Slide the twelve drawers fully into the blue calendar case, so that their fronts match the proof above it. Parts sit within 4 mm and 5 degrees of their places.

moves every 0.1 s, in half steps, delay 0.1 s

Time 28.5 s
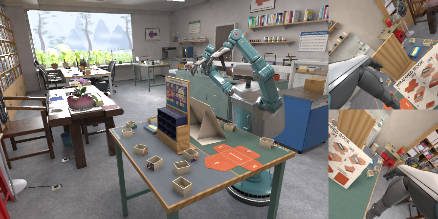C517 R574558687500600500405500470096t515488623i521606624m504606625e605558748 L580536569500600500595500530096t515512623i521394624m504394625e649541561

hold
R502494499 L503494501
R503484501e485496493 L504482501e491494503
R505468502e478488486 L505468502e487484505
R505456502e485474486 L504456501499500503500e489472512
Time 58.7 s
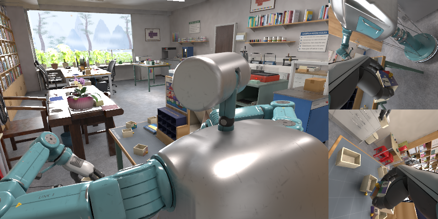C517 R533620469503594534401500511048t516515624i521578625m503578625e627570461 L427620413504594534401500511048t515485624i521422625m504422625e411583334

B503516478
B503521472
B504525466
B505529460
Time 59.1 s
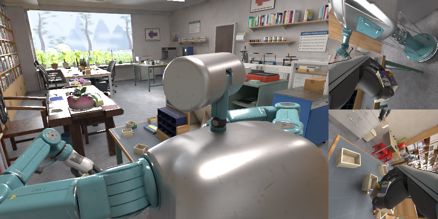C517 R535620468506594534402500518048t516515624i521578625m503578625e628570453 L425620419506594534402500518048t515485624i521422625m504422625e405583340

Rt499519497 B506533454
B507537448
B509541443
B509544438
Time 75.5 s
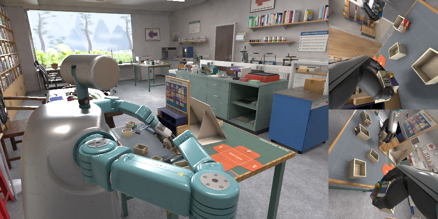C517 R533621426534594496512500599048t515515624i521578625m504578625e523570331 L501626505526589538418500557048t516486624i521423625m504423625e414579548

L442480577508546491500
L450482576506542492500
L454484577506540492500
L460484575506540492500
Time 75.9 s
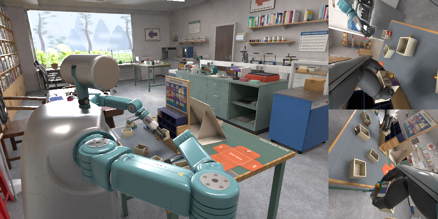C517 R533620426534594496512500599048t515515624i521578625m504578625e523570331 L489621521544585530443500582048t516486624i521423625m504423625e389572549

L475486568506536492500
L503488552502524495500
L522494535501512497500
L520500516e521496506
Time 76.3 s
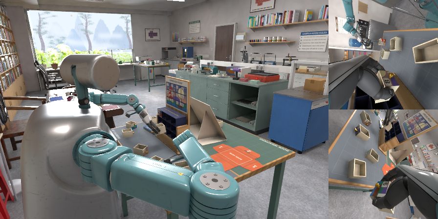C517 R533620426534594496512500599048t515515624i521578625m504578625e523570331 L485618535555581520465500594048t516486624i521423625m504423625e382571548

hold
L501498502
hold
hold
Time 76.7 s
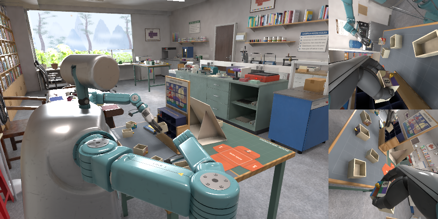C517 R533620426534594496512500599048t515515624i521578625m504578625e523570331 L487618537555581520467500594048t516486624i521423625m504423625e385570548

hold
hold
L507500502499502498500
L515500506501502496500
L515500507
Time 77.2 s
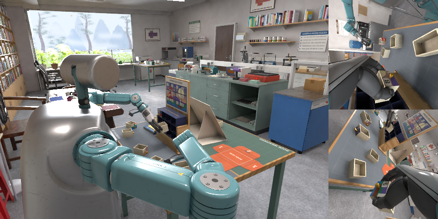C517 R533620426534594496512500599048t515515624i521578625m504578625e523570332 L488618538556580519467500595048t516486624i521423625m504423625e386570548

L513502506
L508506504499500503500
L503508503499500504500
L500504506498498507500
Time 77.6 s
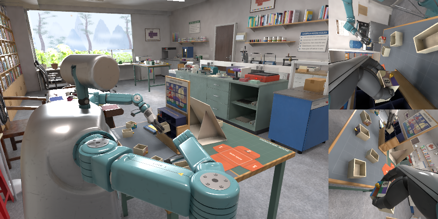C517 R533620426534594496512500599048t515515624i521578625m504578625e523570331 L491619539556581519467500595048t516486624i521423625m504423625e388571549

L499498509496496508500
L506492506494490513500
L515490501493484517500
L519490500495484516500
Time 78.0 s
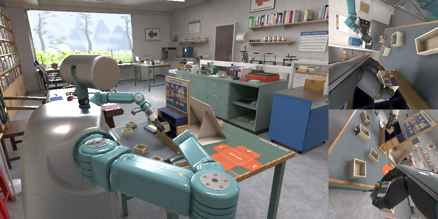C517 R533620426534594496512500599048t515515624i521578625m504578625e523570331 L491618540549585519463501593048t515486624i521423625m504423625e390571549

L518492502496488512500
L520492504496490508500
L523494505496492506500
L526496508
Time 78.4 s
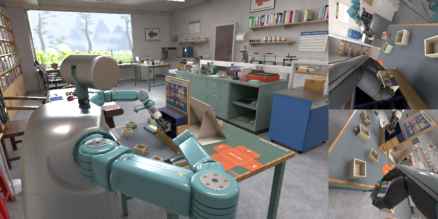C517 R533620426534594496512500599048t515515624i521578625m504578625e523570332 L495616540540590520455500589048t515486624i521423625m504423625e396570550

L526496508500498500500
L516498505
hold
hold
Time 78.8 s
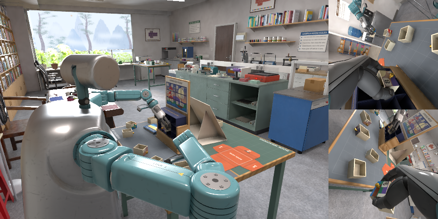C517 R533620426534594496512500599048t515515624i521578625m504578625e523570332 L499616542539590520453500588048t515486624i521423625m504423625e401570550

hold
Lt500490499i499506499m501504499
Lt499500500i500501500m500501500
Lt500501500i500499500m500499500
Lt500501500i500498500m500498500
Lt500501500i500497500m500497500
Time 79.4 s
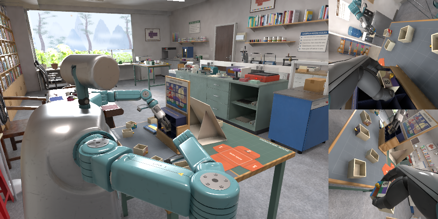C517 R533620426534594496512500599048t515515624i521578625m504578625e523570331 L499616542539590520453500588051t515489624i521422625m504422625e401570550

Lt500502500i500497500m500497500
Lt500508500i500491500m500492500
Lt500506500m500492500
Lt500504500
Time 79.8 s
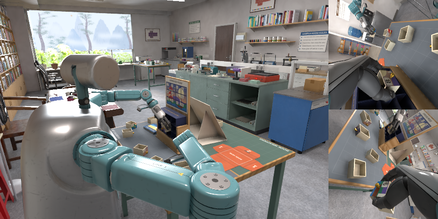C517 R533620426534594496512500599048t515515624i521578625m504578625e523570331 L499616542539590520453500588058t515491624i521418625m504418625e401570550

hold
L487500492
L463500477499498503500
L447496482
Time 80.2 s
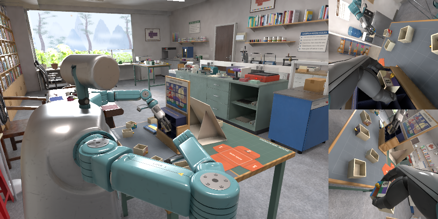C517 R533621426534594496512500599048t515515624i521578625m504578625e523570331 L498616541539590520453500588068t515495624i521412625m504412625e400570550

L450492502
L467494522
L488496534
L512498534
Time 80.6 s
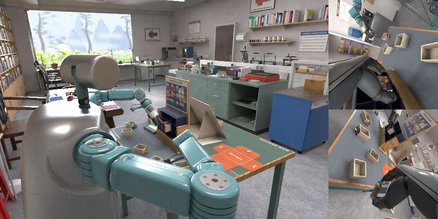C517 R533620426534594496512500599048t515515624i521578625m504578625e523570331 L489615541538590520452500588068t515495624i521412625m504412625e391569549

L532498531
L538500525e541496503
L531500517
L520500510
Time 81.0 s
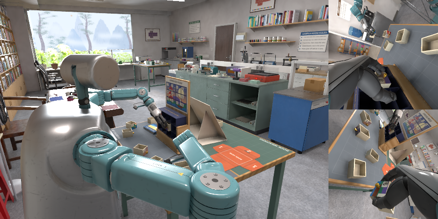C517 R533620426534594496512500599048t515515624i521578625m504578625e523570331 L494614547538591520453501588068t515495624i521412625m504412625e397569550

L513500506
L508500506
hold
hold
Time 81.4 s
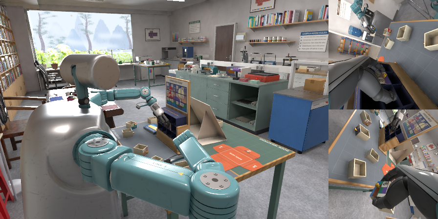C517 R533621426534594496512500599048t515515624i521578625m504578625e523570332 L497614549538590520453500588068t515495624i521412625m504412625e401569550

hold
L476498485t500502500i500498500m500498500
L453496467m500497500
L453494442500506500500m500498500
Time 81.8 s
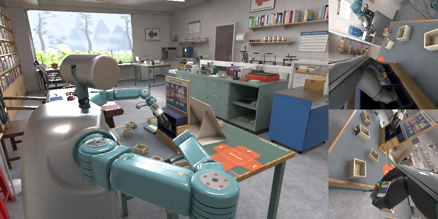C517 R533621426534594496512500599048t515515624i521578625m504578625e523570331 L495614548538590520453500588069t515495624i521412625m504411625e399569550

L470496419499514503500
L496502402499526503500
L516506393499534503500e539498504
L526510390498542501500e558500503
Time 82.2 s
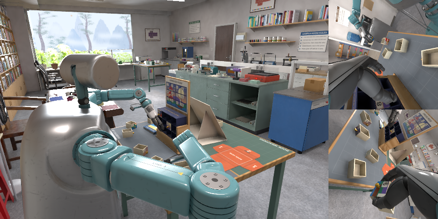C517 R533620426534594496512500599048t515515624i521578625m504578625e523569331 L489614532539591516462500592072t515497624i521410625m504409625e393569549

L526510390500546500500e572504501
L526514390500550500500e579510496
L526514392500552500500e590512490
L526516392500552500500e595514482
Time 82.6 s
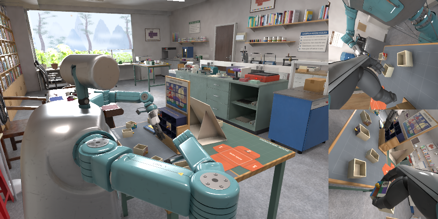C517 R533621426534594496512500599048t515515624i521578625m504578625e523570332 L494616508542591503494500600072t515497624i521410625m504409625e408570549

L526518392498552501500e601516474
L526516392498554501500e606516464
L526518392500554500500e605514456
L526516392499554498500e604512445
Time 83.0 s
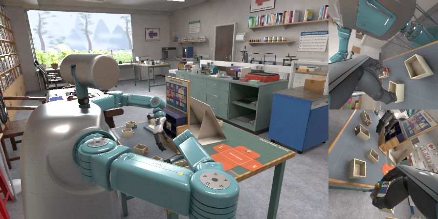C517 R533621426534594496512500599048t515515624i521578625m504578625e523570332 L499620484539591486533500594072t515497624i521410625m504409625e429573544

L526518392499552498500
L526522396500548500500
L527528406500542500500
L522536435500526500500
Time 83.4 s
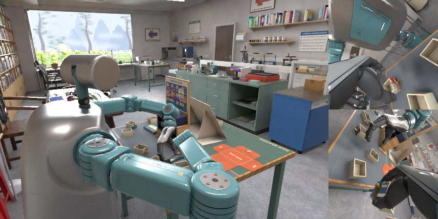C517 R533620426534594496512500599048t515515624i521578625m504578625e523570332 L505624460531591472566500575072t515497624i521410625m504409625e451576530

L517540463499512498500e531516460
L509526484
L502510495
hold
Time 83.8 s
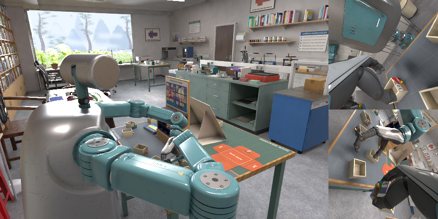C517 R533620426534594496512500599048t515515624i521578625m504578625e523569332 L508631450528591468575500566072t515497624i521410625m504409625e459580520

L501500502
hold
L500500500
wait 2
L506520494t500495500i500504500m500505500
L512540485501502502500i500503500m500502500
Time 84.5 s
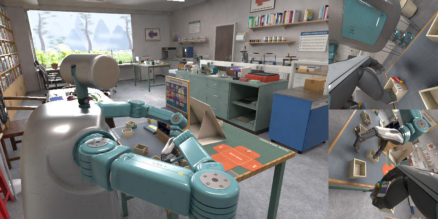C517 R533620426534594496512500599048t515515624i521578625m504578625e523569332 L508631450528591468575500566072t515497624i521410625m504409625e459580520

L514552480t500499500i500502500m500502500
L514556480t500498500i500502500m500501500
L515552482t500491500i500506500m500504500
L512542485t500498500i500502500m500501500
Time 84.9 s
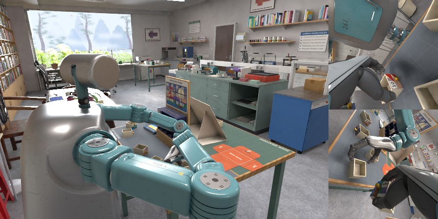C517 R533621426534594496512500599048t515515624i521578625m504578625e523569331 L511641447527591468576501565066t515494625i521413625m504412625e462586514

L508524491t500492500i500505500m500504500
Lt500504500i500497500m500499500
hold
Li500497500m500499500
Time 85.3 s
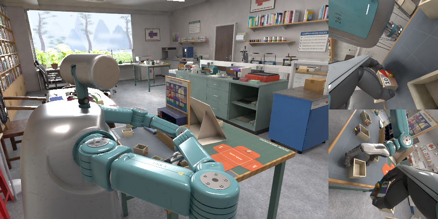C517 R533620426534594496512500599048t515515624i521578625m504578625e523569332 L513647444527591468576501565056t515487625i521418625m504415625e463589511

Lt500497500i500503500m500503500
Li500505500m500505500
Lm500505500
Lt500496500i500505500m500505500
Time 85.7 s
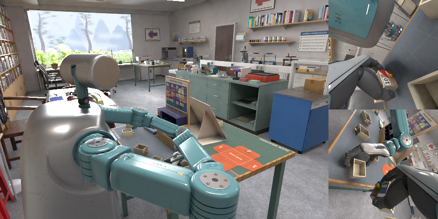C517 R533620426534594496512500599048t515515624i521578625m504578625e523569332 L513647444527591468576500565057t515489625i521417625m504417625e463589511

Lt500496500i500505500m500505500
Lt500501500i500505500m500505500
Lt500497500i500502500m500501500
Lt501488498i500505499m500502499
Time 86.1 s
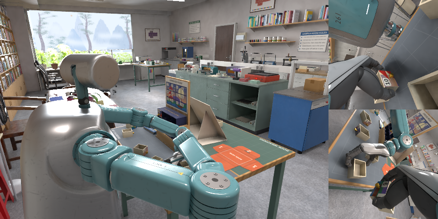C517 R533620426534594496512500599048t515515624i521578625m504578625e523569332 L513647444527591468576500565052t515488625i521421626m504421625e463589511

Lt501480497i500509499m500503499
Lt501481497i500510498m500505499
L500496500t501481497i499513498m500508499
L501470502i499514498e503478509
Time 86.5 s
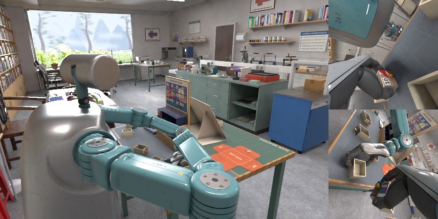C517 R533620426534594496512500599048t515515624i521578625m504578625e523569331 L513647445527591468576500565049t515485624i521421625m504421625e463589511

L496442508499498498500e500462523
L486432532499492498500
L472438560497486499500
L460454588497480497500
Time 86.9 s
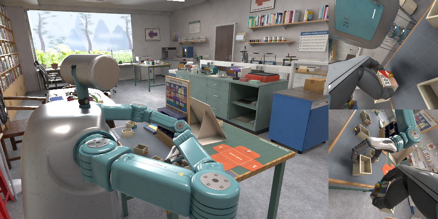C517 R533620425534594496512500599048t515515624i521578625m504578625e523570331 L512637447529591469574500567048t515485624i521422625m504422625e461583516

L453470603497474497500e412482594
L450478608497470497500e399482587
L450480608497470497500e392486575
L453482609497468497500e388490562
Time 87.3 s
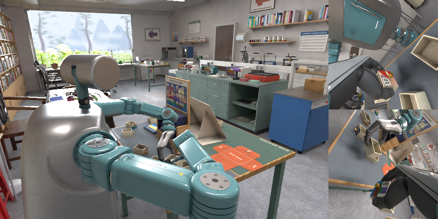C517 R533621426534594496512500599048t515515624i521578625m504578625e523570331 L503629468537589473560500580048t516485624i521422625m504422625e443579536

L453486609497468497500e384490550
L453488609497466497500e385488539
L453488609498466494500e385486529
L455488610498466494500e388486517
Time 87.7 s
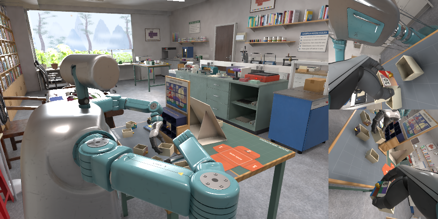C517 R533621426534594496512500599048t515515624i521578625m504578625e523570331 L493626492545587481539500592048t516485624i521422625m504422625e418577547

L455488610498464494500
L453488609499464496500
L455488608501464496500
L455488608501464496500
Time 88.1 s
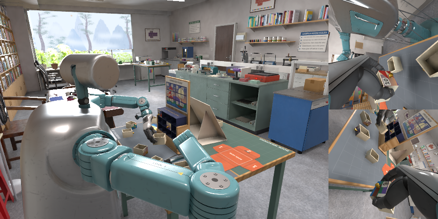C517 R533620426534594496512500599048t515515624i521578625m504578625e523569331 L483623516552585492514500599048t516485624i521422625m504422625e395574549

L455488610500464494500
L455490608500466494500
L457490608502466495500
L466490605502466495500
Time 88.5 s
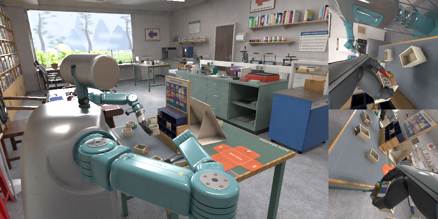C517 R533620426534594496512500599048t515515624i521578625m504578625e523569331 L474620540556583506488501599048t516485624i521422625m504422625e379571547

L479490598502470495500
L504494573501480497500t500481497m500507498
L526496544
L525498519
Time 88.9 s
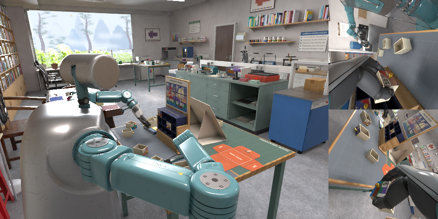C517 R533620426534594496512500599048t515515624i521578625m504578625e523569331 L470618561556581519467500595048t515485624i521422625m504422625e375569545

L511500507
hold
hold
L500500500500498500500
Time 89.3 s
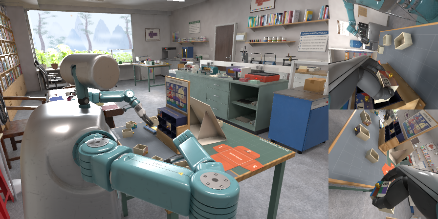C517 R533620426534594496512500599048t515515624i521578625m504578625e523569331 L473618563556581520467500594048t515485624i521423625m504422625e378570546

hold
hold
hold
L510502503499502498500
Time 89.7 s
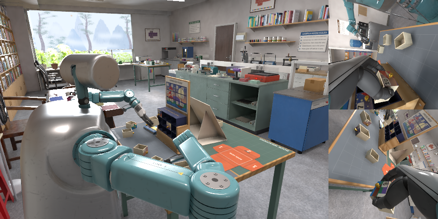C517 R533620426534594496512500599048t515515624i521578625m504578625e523569331 L473618563556581520466500594048t515485624i521423625m504422625e378570546

L517502507499504498500
L518500509
L513500506
L506504504498500501500
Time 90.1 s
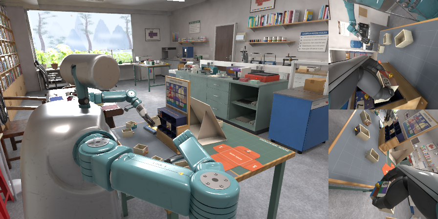C517 R533621426534594496512500599048t515515624i521578625m504578625e523569331 L476618565557580519468501595048t515485624i521423625m504422625e381571547

L503508503497500503500
L500506506498498507500
L499498509497496510500e512490504
L506492506496490512500e516490505
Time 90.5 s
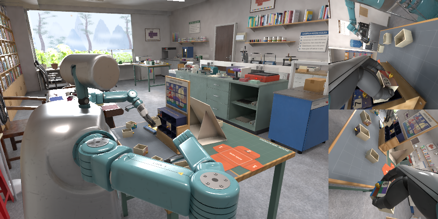C517 R533620426534594496512500599048t515515624i521578625m504578625e523569332 L476619566554583518467501594048t514485624i521423625m504422625e384572548

L515488501493484517500
L519490500493484515500
L520492502494488513500
L520492504496490508500
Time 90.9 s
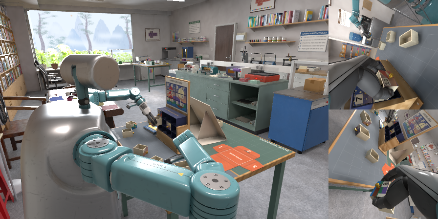C517 R533620426534594496512500599048t515515624i521578625m504578625e523570331 L479617566543589518458502591048t514485624i521422625m504422625e388571549

L523494505498492505500
L525496506
L526498508500498500500
L517498507
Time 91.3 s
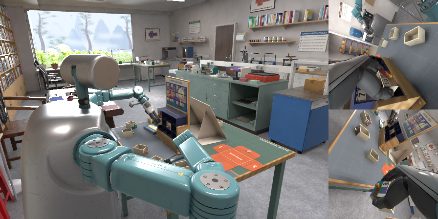C517 R533620426534594496512500599048t515515624i521578625m504578625e523570332 L484616567539590519454502589048t514485624i521423625m504422625e393571549

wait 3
Lt501490499i500506499m500504499
Lt499500500i500501500m500501500
Lt500501500i500499500m500499500
Lt500501500i500498500m500498500
